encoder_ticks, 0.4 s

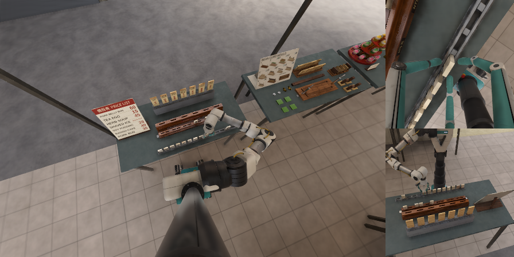R joints 36 57 -57 117 -120 89 44, 364 -212 57, 0 0 -100, -99 -13 0, 40, tips 0 -26 199, 23 13 200, -23 13 200. Torso joints 480. Base. Camera 31 -21 1159, 35 -7 -93, -20 -98 0
2460,2696,1403,3377,677,3061,2548,40,0,-26,199,23,13,200,-23,13,200,480,0,0,2048

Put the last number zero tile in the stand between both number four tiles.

2460,2695,1403,3376,677,3061,2548,33,0,-23,200,19,11,200,-19,11,200,480,0,0,2048
